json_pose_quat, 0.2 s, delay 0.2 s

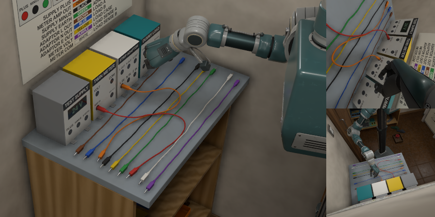R 477 -484 121, 33 -67 -67, 71 64 -29, 8, tips 16 30 124, 15 63 125, 6 44 69, -10 40 62, -21 39 56. Base. Camera 216 921 1104, 12 -76 -63, -98 -20 6
{"arm": {"position": [0.477, -0.484, 0.121], "rotation": [0.297, 0.319, 0.855, -0.281], "gripper": 0.008, "thumb": [0.016, 0.030, 0.124], "index": [0.015, 0.063, 0.125], "middle": [0.006, 0.044, 0.069], "ring": [-0.010, 0.040, 0.062], "little": [-0.021, 0.039, 0.056]}, "base": [0.000, 0.000, 0.000]}

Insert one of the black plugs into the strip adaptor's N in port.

{"arm": {"position": [0.424, -0.552, 0.114], "rotation": [0.238, 0.535, 0.742, -0.326], "gripper": 0.009, "middle": [0.006, 0.044, 0.073], "ring": [-0.010, 0.040, 0.066], "little": [-0.022, 0.040, 0.058]}}
